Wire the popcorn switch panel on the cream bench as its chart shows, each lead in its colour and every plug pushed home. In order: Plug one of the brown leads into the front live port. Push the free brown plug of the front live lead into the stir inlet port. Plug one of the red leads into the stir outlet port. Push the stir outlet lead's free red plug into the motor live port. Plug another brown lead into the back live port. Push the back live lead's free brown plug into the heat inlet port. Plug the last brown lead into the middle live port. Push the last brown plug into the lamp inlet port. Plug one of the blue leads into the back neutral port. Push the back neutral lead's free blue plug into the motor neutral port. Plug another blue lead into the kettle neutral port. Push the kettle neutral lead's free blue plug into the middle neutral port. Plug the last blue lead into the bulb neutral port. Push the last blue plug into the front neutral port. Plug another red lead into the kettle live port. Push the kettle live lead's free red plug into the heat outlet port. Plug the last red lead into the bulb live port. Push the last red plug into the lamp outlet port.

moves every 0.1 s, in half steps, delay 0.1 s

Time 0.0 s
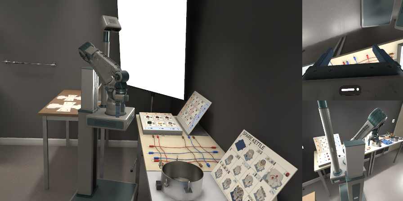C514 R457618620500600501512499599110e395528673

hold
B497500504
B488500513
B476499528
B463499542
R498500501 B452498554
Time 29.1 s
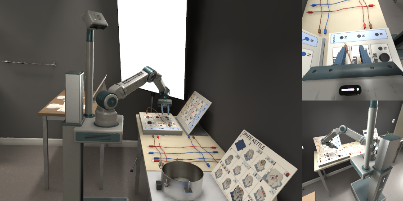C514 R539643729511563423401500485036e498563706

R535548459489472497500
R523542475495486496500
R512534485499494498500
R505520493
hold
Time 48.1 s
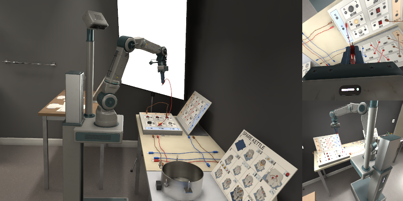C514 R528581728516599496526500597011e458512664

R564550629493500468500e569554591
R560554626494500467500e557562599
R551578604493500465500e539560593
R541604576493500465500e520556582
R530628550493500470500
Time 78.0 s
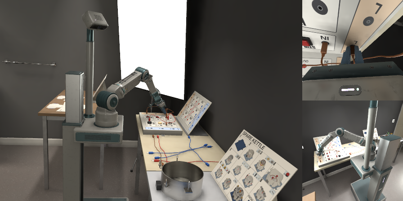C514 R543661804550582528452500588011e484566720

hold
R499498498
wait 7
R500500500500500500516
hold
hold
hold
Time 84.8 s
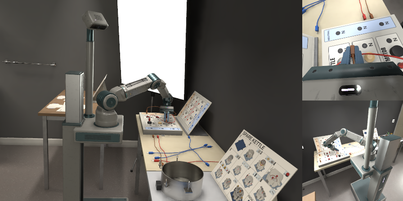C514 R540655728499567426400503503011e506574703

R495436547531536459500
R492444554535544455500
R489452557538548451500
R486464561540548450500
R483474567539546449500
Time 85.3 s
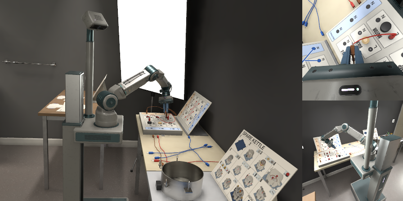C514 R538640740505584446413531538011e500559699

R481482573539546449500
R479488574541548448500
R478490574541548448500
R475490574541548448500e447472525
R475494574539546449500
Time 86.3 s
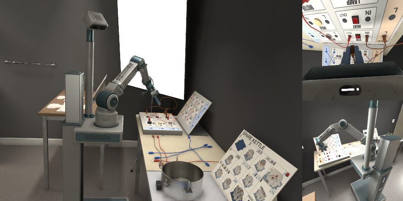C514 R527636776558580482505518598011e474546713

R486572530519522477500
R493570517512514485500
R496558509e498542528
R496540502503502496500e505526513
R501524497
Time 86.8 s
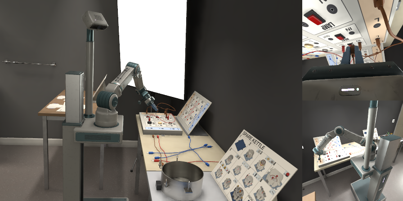C514 R524651784569570482524501597011e467559725

hold
R500502500
R500500500
hold
hold
hold
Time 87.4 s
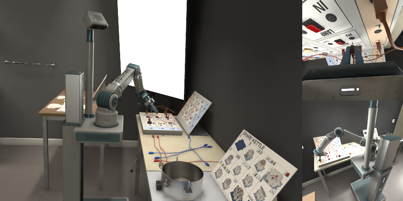C514 R524655784570569483524500597011e468561726

hold
hold
R500498500500500504500
R500498500503500510500
R500498500505500518500
R499498498506500521500
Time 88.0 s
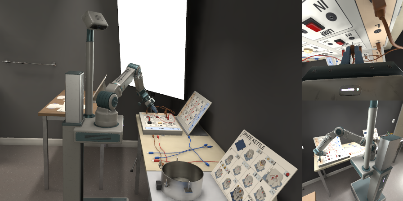C514 R524655784567573483524500597011e469560725

R499496498506502520500
R499498498503500514500
R500500500502500508500
R500500500
hold
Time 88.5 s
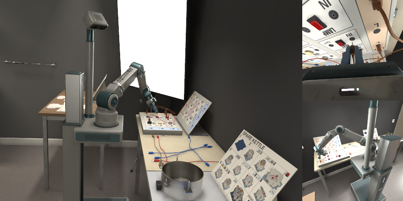C514 R524654784557581486524500597011e474558722

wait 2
R500504500501500502500
R502510499500500504500
R502512499
R502512499
R498514501
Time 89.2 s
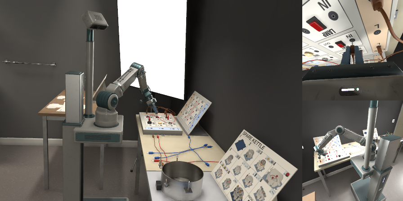C514 R524656784555582486524501597011e475559722

R499518498
R499522498
R499526498
R499530498
R499532498
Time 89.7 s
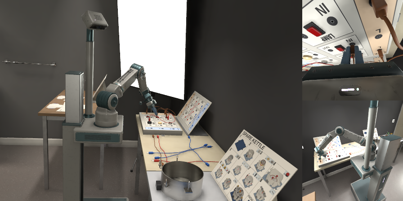C514 R524660784556582486524500597011e475561723

R499534498
R499528498
R499530498
hold
hold
R499522498
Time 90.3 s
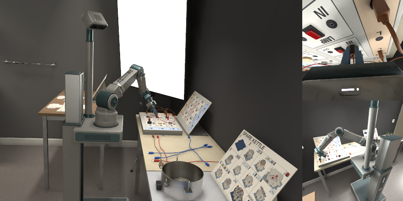C514 R524661784557581486524500597011e474562724

R499514498
R499506498
R499500498
R499498498
hold
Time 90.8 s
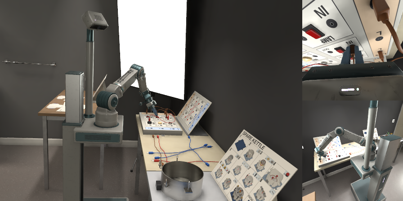C514 R524661784556582486524500597011e475562723

hold
R499498498500500500516
hold
hold
R500500500
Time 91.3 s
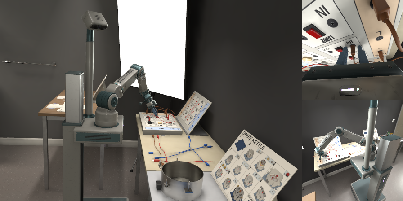C514 R524661784555582486524500597027e475561723

R498496501
R494488501
R490474503
R486458503
R482438505500500500510
R479418504
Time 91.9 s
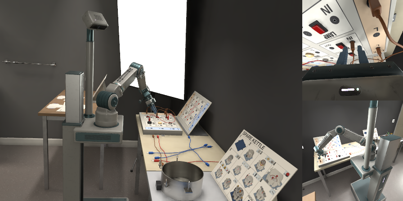C514 R522654784555582486524500597027e473558722

R479412499502502508500e499452467
R482420487505504518500
R487444466507506532500
R486468451513508547500
R485488436517512559500
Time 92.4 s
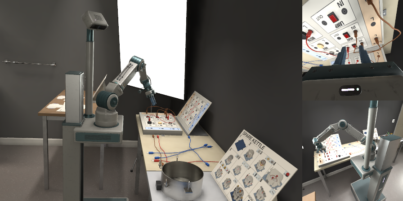C514 R517637780542590488527500596037e474546713

R487500421521518563500
R486506406523522562500
R486508395526526559500e572476373
R490508384526532554500e565480363
R492508376526536550500
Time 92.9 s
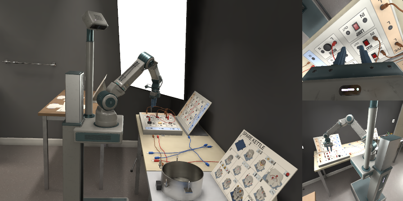C514 R513637758492600505543499590037e491537687

R493506373528540546500
R495506372530544541500
R500508372530548536500
R502508373530552532500e510512326
R503510375532554528500e500526316
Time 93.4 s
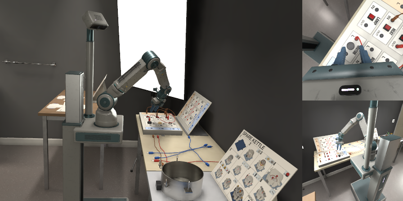C514 R512640727466586537573499568037e499534649

R505514378534554523500e487540313
R507526382531552518500e477558319
R510542387530550514500
R511556398528546510500
R509566412522538507500
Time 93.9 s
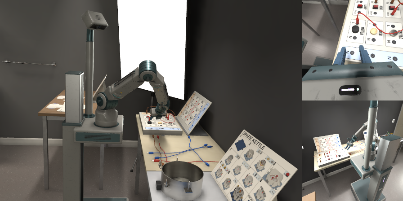C514 R513647697478566572596500529037e495545603

R506568432515528503500
R504564451507518501500
R501550468503508501500
R502534481500502500500
R501520493
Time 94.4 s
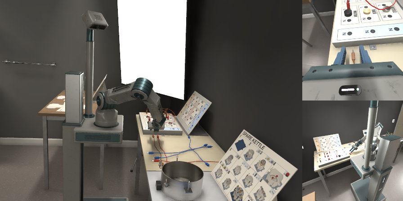C514 R514662683491557581599500511037e490566580

hold
R500502500
hold
hold
R500506500500500500491
R498514501500500500486
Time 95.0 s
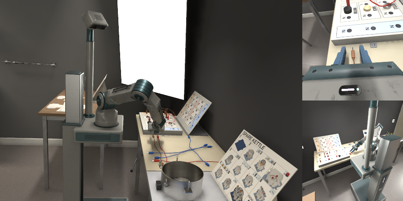C514 R514663682491558581599500511037e490568579

R498524501
R499530503
R499530503
R498526501
R499518498
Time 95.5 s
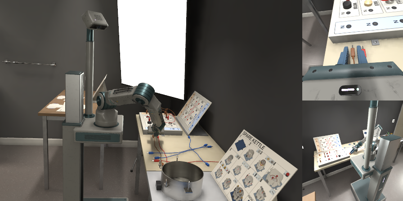C514 R514669683491558581599500511023e492574579

R500512500
hold
hold
R500500500
R500500500501500502477
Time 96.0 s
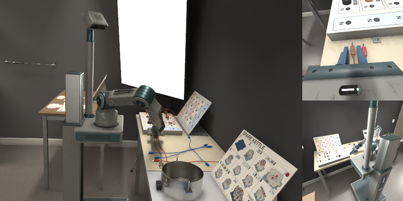C514 R514672683491558581599500511023e493576579

hold
hold
hold
hold
hold
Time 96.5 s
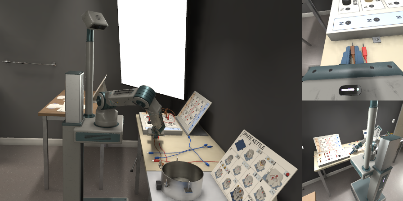C514 R514672683491557581599501511011e493577579

R499484498499498498500
R496464497499494498500
R491434496495484498500
R484410495490472498500e481388546
R476384492487458496500e469360570
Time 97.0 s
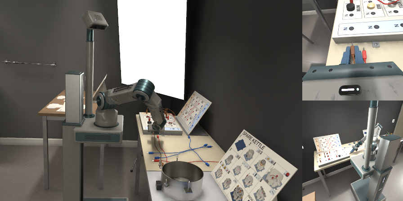C514 R513663682486559579598500518011e492568581

R469370487483446493500e455354584
R467360483482438491500e445362589
R467360479481434489500e436384585
R470360473483434489500e429402577
R472360467484434486500e425418568
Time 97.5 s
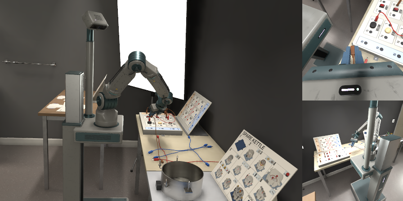C514 R505629678458573554578499562011e479534601

R478366457486434482500e425434556
R485378440488434481500e428450544
R496400412490434480500e436468524
R507422386492434480500e442482501
R519444358495434478500e450498472
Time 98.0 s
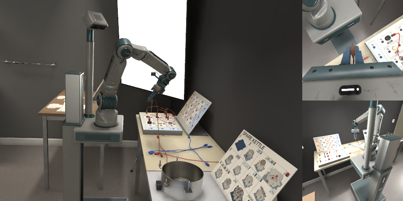C514 R501599663450585518533500594011e460518614

R528460335498434479500e456512449
R536470324500434478500e457524430
R540470324502434477500e459534420
R542458332503434476500e457542416
R543442347505434475500e459540429
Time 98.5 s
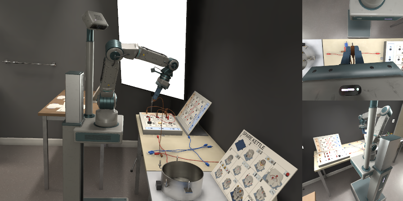C514 R509589622465593493477499597011e448521601

R541416387508438476500e462516470
R538392438510442479500e471486513
R532382524511454481500e489472539
R531390594513466482500
R525420640513482482500
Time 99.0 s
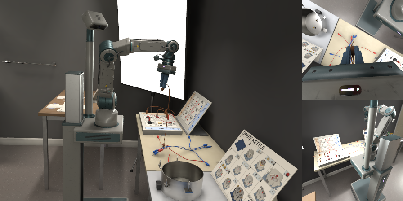C514 R518565609487599489435500576011e440523596

R522452657516492483500
R520480663517498485500
R520496663518500486500
R520504663517500485500
R519508663519500484500
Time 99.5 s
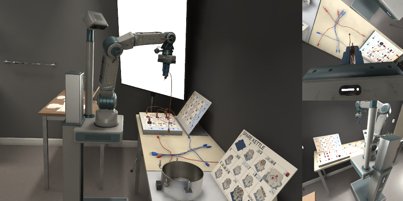C514 R524557648501600501430500572011e445516609

R519508663519500484500
R520514663519502484500
R520534663519502484500e512480577
R517558660517500485500e507482584
R510576647517500485500
